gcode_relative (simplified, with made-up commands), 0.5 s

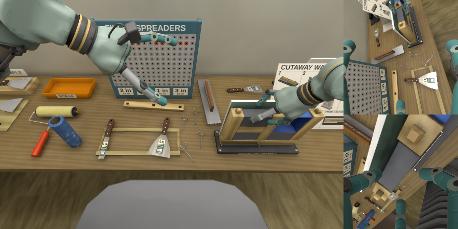R 453 -310 243, 30 27 -91, -95 3 -30, 65, tips 0 -41 146, 35 20 147, -35 20 147. L 423 38 440, 22 -71 -67, -97 -20 -10, 142, tips 0 82 147, 71 -41 147, -71 -41 147. Base. Head 0 51. Camera 101 -1 691, 62 0 -78, 0 -100 0

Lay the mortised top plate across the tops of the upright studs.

T1 G91 G1 X-19.7 Y2.1 Z22.0 A0.5 B-0.2 C-0.7 S73.5
T1 M100 (thumb) 0.0 -4.7 0.0
T1 M100 (index) 4.2 2.4 0.0
T1 M100 (middle) -4.2 2.4 0.0
